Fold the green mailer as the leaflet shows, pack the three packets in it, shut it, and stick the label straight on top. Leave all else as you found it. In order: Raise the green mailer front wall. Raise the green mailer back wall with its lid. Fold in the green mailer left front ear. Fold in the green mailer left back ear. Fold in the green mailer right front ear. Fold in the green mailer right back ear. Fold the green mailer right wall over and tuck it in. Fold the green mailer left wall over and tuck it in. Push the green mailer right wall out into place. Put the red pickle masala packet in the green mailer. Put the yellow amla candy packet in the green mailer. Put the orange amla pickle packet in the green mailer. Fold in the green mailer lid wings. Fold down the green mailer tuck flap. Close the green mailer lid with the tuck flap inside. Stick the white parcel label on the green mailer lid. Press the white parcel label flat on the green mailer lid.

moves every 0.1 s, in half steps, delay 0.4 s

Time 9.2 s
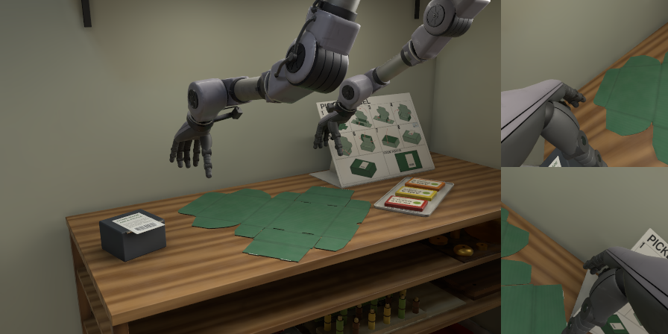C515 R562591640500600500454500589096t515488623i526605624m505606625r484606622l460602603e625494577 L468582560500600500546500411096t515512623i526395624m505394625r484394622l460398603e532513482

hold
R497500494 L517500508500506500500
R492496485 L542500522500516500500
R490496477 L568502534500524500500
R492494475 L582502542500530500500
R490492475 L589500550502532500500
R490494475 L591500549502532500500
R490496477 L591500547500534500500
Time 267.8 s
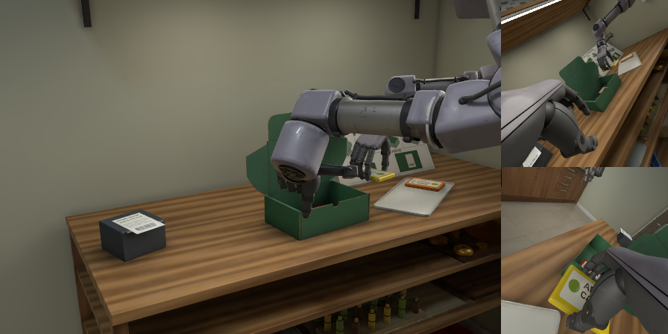C515 R583598592500600500422500438071t515505625i524590625m505590626r485590621l464586610e672533576 L527577477503593537492537408021t515479624i523428625m505456574r489460566l473462559e584518392

R416520458502514500500
R448546479
R478570498
R495572509
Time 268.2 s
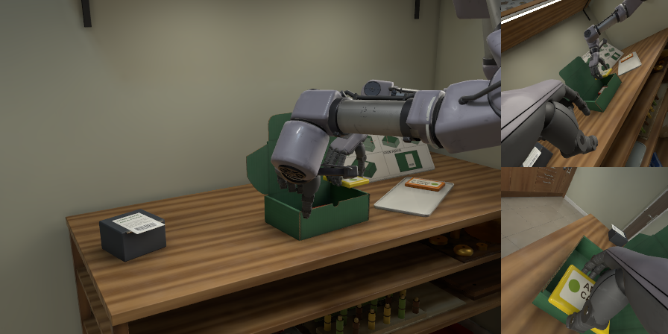C515 R562599581501600500415500447071t515505625i524590625m505590626r485590621l464586610e649543554 L527577477502593537492537408021t515479624i523428625m505456574r489460566l473462559e584518392

R499560508500500502500
R498542504
R500532502
R502518502
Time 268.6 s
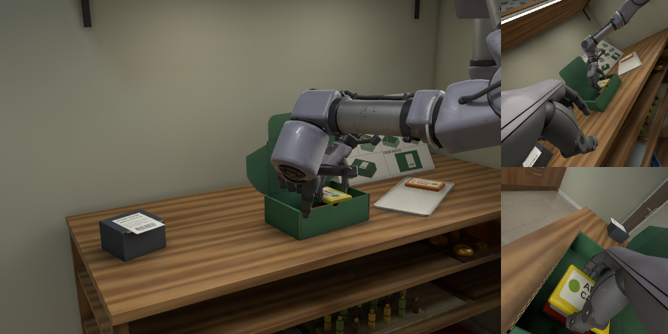C515 R555611578501600500413501450071t515505625i524590625m505590626r485590621l464586610e639544551 L527577477503593537492537408021t515479624i523428625m505456574r489460566l473462559e584518392

hold
hold
hold
Rt500509500i500495500r500498500
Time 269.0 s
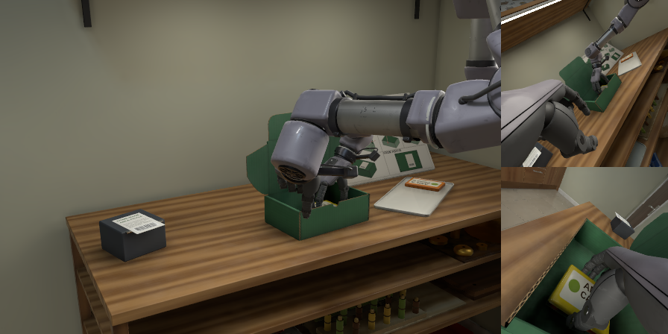C515 R554619579500600500413500450071t515505625i524590625m505590626r485590621l464586610e638544553 L527577477503593537492537408021t515479624i523428625m505456574r489460566l473462559e584518392

Rt500503500i500498500m500499500r500499500
Rt500499500i500501500m500501500r500501500
Rl500501500
Ri500501500m500501500r500501500l500502500
Rt500499500i500501500m500502500r500502500
Rt500497500i500503500m500503500r500503500l499503499
Rt500496500i500504500m500504500r500504500
Rr500504500l499505498
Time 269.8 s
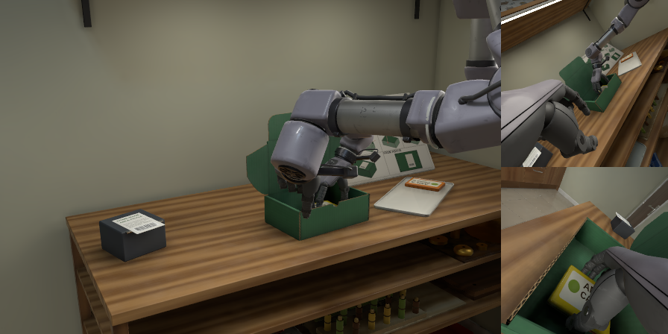C515 R555619579500600500413500451074t515502625i525591625m505591626r485591621l464587610e638544553 L527577477503593537492537408021t515479624i523428625m505456574r489460566l473462559e584518392

Rl499507498
hold
hold
R500496500
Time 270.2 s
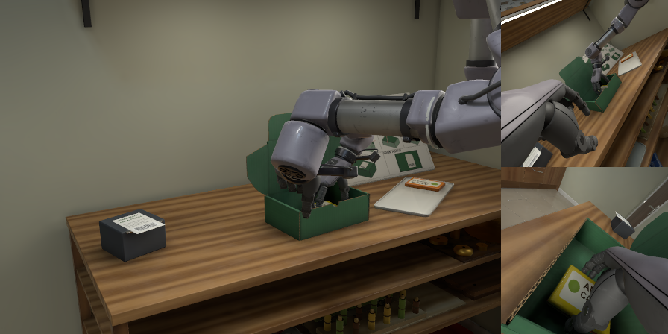C515 R555619579500600500413500451082t514499624i525595625m505595626r485595621l463588609e638544553 L527577477503593537492537408021t515479624i523428625m505456574r489460566l473462559e584518392

R498470500
R500438500500502500500
R506416497
R518410496500500500500
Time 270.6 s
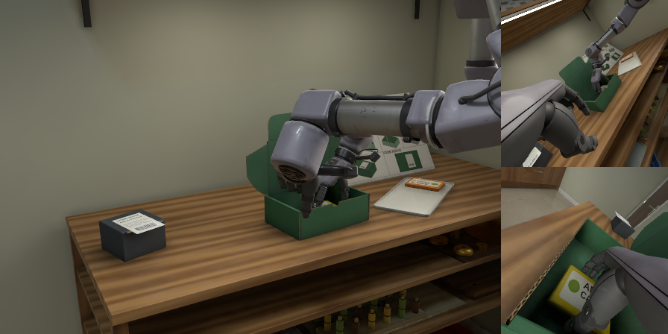C515 R555618579500600500413500451082t514498624i525595625m505596626r485596621l462594607e638544553 L527577477503593537492537408021t515479624i523428625m505456574r489460566l473462559e584518392

R548438515500494500500
R576472541500488500500
R590492556500486498500
R590498556498486498500
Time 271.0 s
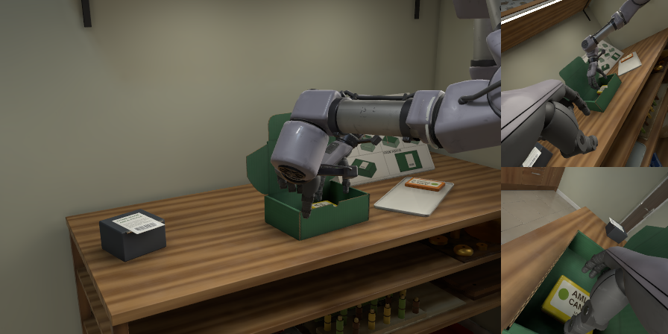C515 R556602579500600500413500451082t514498624i525595625m505596626r485596621l462594607e643544550 L527577477503593537492537408021t515479624i523428625m505456574r489460566l473462559e584518392

R592500555498486500500
R592500555500486500500
R590500556500486500500
R588500558500486500500
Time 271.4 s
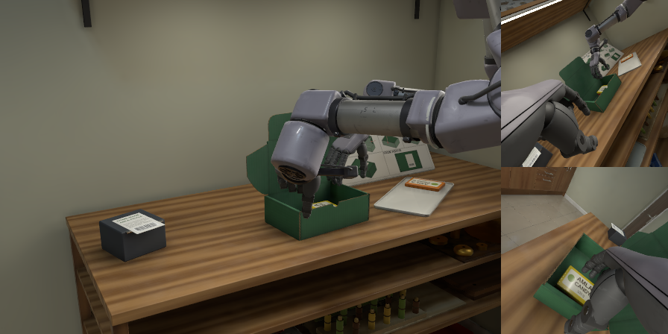C515 R574598589500600500418500443082t515498624i525595625m505596626r485596621l462594607e662539568 L527577477503593537492537408021t515479624i523428625m505456574r489460566l473462559e584518392

R588502562500488500500
R587502564498490500500
R587500564498490500500
R585500566500490500500
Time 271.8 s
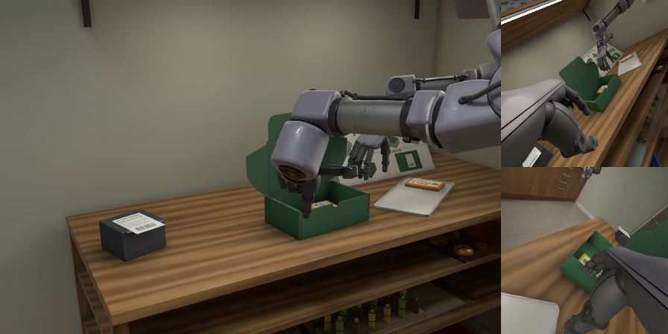C515 R593598601500600500424500435082t515498624i525595625m505596626r485596621l462594607e680522591 L527577477503593537492537408021t515479624i523428625m505456574r489460566l473462559e584518392

R583500564500490500500
R583500564500490498500
R583502566500490498500
R581506567500488500500
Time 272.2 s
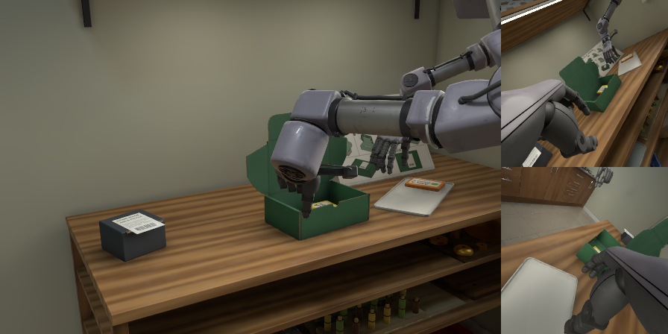C515 R612598616500600500430500429082t515498624i525595625m505596626r485596621l462594607e685499612 L527577477503593537492538408021t515479624i523428625m505456574r489460566l473462559e584518392

R578518563500488500500
R574530559500488500500
R561534544498490500500
R543528532500494498500
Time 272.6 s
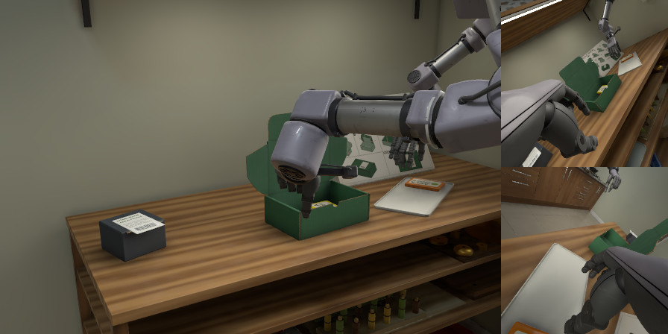C515 R629599630500600500435500424082t515498624i525595625m505596626r485596621l462594607e682487621 L527577477503593537492537408021t515479624i523428625m505456574r489460566l473462559e584518392

R522516516
R509504505500498498500
R502500500
hold
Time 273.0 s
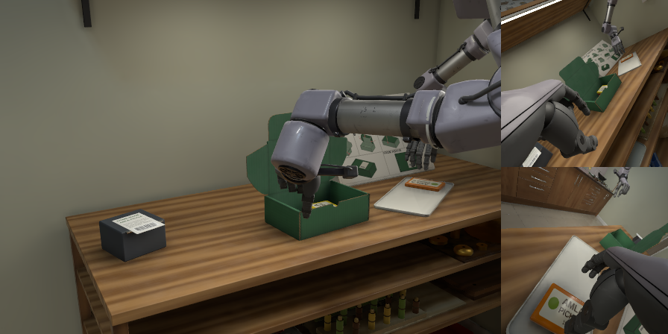C515 R642605641499600500441499420082t515498624i525595625m505596626r485596621l462594607e681496617 L527577477503593537492537408021t515479624i523428625m505456574r489460566l473462559e584518392

hold
hold
R500528502502500500500
R498554502
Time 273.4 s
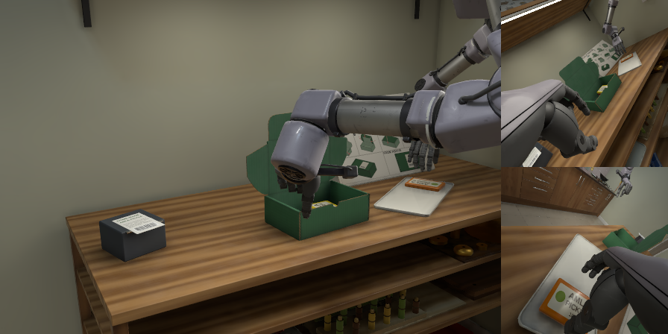C515 R644606641500600500441500419082t515498624i525595625m505596626r485596621l462594607e681497617 L527577477503593537492537408021t515479624i523428625m505456574r489460566l473462559e584518392

R496560498
R498548500
R500540502
R500536500
R498524498
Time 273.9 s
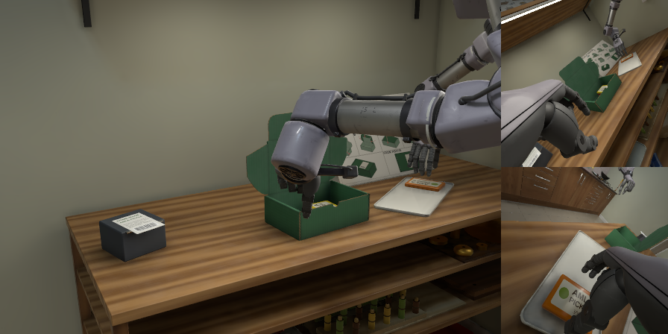C515 R643613641500600500441500419082t515498624i525595625m505596626r485596621l462594607e676508612 L527577477503593537492537408021t515479624i523428625m505456574r489460566l473462559e584518392

hold
hold
Rt500501500i500498500m500498500r500497500l502492503
Rt500504500i499495500m500495500r501494500
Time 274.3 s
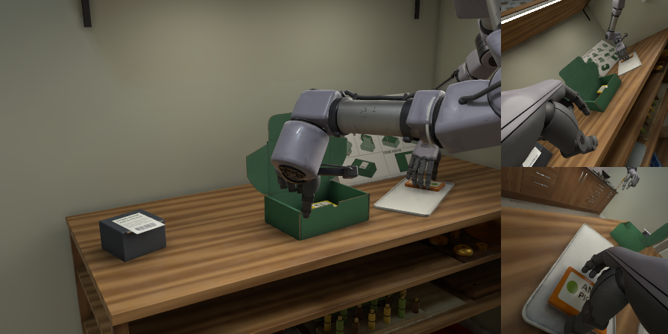C515 R643621642500600500441500419082t515498624i525595625m505596626r485596621l462594607e669516610 L527577477503593537492537408021t515479624i523428625m505456574r489460566l473462559e584518392

Ri499495500r501494500l501494502
Rt500504500i499495500m500495500r501494500
Rt500504500i500495500m500495500r500496500
Rt500499500m500495500r500499500
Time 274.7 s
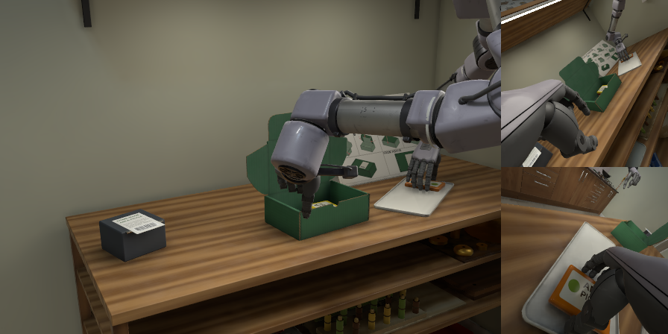C515 R643622642500600500441500419081t515499625i525594625m505596625r485595621l463590609e669516610 L527577477503593537492537408021t515479624i523428625m505456574r489460566l473462559e584518392

Rt500501500i500499500m500500501r500499500l500499500
Rt501507500i500497500m500501500l500498500
Rt501513501i500495501m500499500r500498500
Rt501515500i499493500m500497499
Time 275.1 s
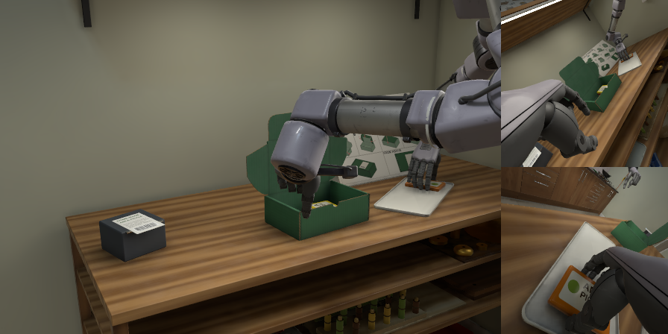C515 R643622642500600500441500419073t515501624i524589625m505590625r485589621l464587610e669516610 L527577477503593537492537408021t515479624i523428625m505456574r489460566l473462559e584518392

R500500500t500513500r500497500
Rt500513500i499491500m500497500l500499500
hold
hold
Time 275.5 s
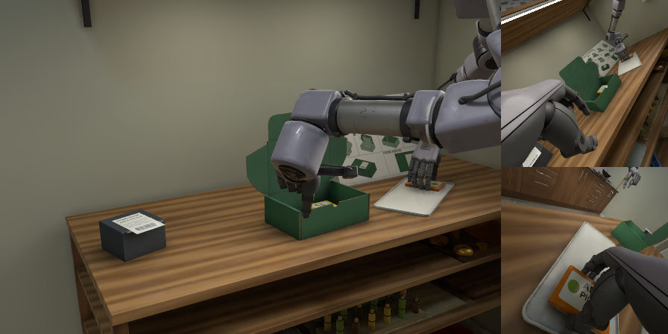C515 R643622642500600500441500419071t515504624i524589625m505590625r485589621l464585610e669516610 L527577477503593537492537408021t515479624i523428625m505456574r489460566l473462559e584518392

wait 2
R498474498
R493446495
R478430482500502500500
R457430466498506502500
R441432453498508502500
R437438448498508502500
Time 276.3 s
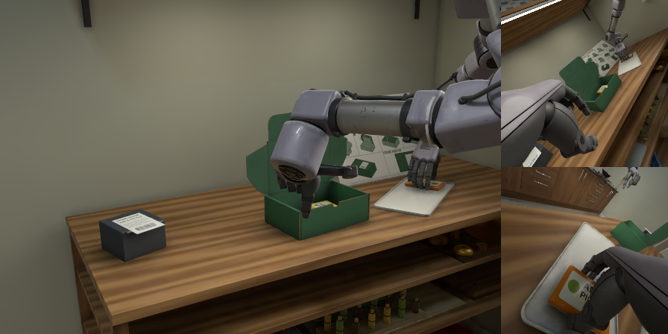C515 R643618641500600501441501419071t515504624i524589625m505590625r485589621l464584610e675510611 L527577476503593537492537408021t515479624i523428625m505456574r489460566l473462559e584518392

R430452440498510500500
R424470437498512500500
R419486433500510502500
R421496433500510502500
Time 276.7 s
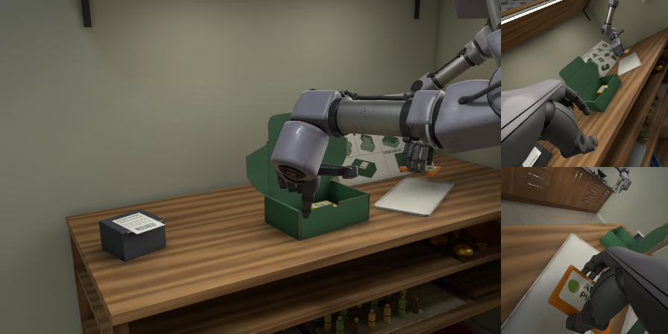C515 R633603634500600501438501422071t515504624i524589625m505590625r485589621l464584610e683491619 L527577477503593537492537408021t515479624i523428625m505456574r489460566l473462559e584518392

R415498432500512502500
R415498436500512502500
R413500436500512500500
R418500440500510500500
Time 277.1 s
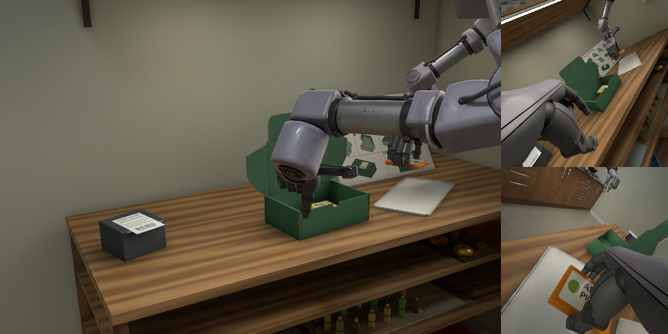C515 R617598620500600500432500426071t515504624i524589625m505590625r485589621l464584610e685495615 L527577477503593537492537408021t515479624i523428625m505456574r489460566l473462559e584518392

R414498440500512502500
R412498442500514502500
R412500444500514500500
R410500446500512500500
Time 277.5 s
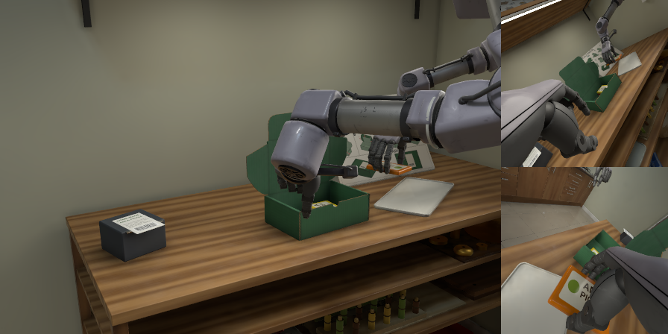C515 R599598605500600500426500433071t515504624i524589625m505590625r485589621l464584610e683517596 L527577477503593537492537408021t515479624i523428625m505456574r489460566l473462559e584518392

R410500446500512500500
R412500446500514500500
R412500446500514500500
R417508452502512500500
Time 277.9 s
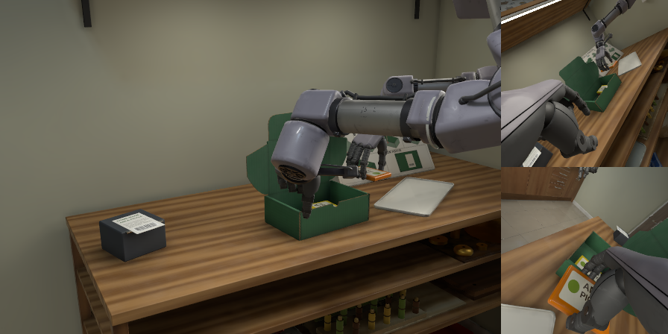C515 R581598593500600500420500440071t515504624i524589625m505590625r485589621l464584610e667536573 L527577477503593537492537407021t515479624i523428625m505456574r489460566l473462559e584518392

R441536472502508500500
R467562491500504502500
R488564505
R495552507
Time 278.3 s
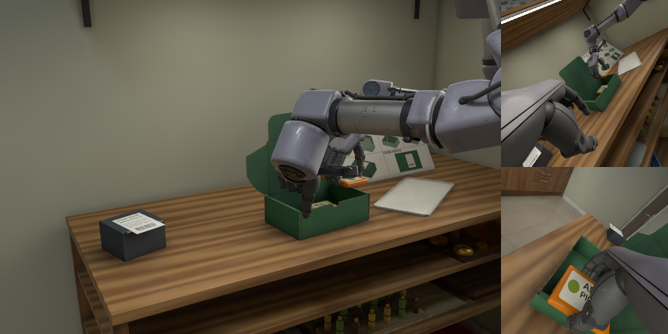C515 R561598581500600499414500449071t515504624i524589625m505590625r485589621l464584610e646544552 L527577477503593537492537407021t515479624i523428625m505456574r489460566l473462559e584518392

R498540504
R500530502
R502518502
hold
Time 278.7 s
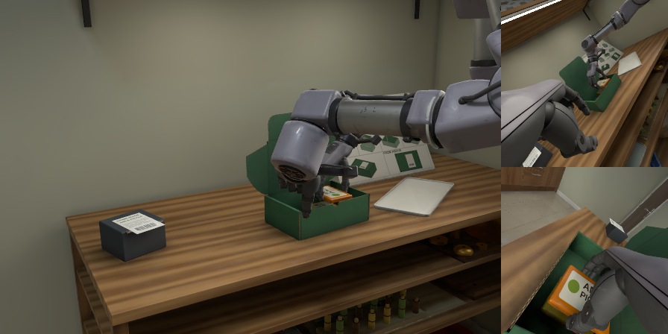C515 R555610579500600500413500451071t515504624i524589625m505590625r485589621l464584610e640544551 L527577477503593537492537408021t515479624i523428625m505456574r489460566l473462559e584518392

hold
hold
Rt500507500i500496500m500499500r500498500
Rt499500500i500499500m500499500r500499500
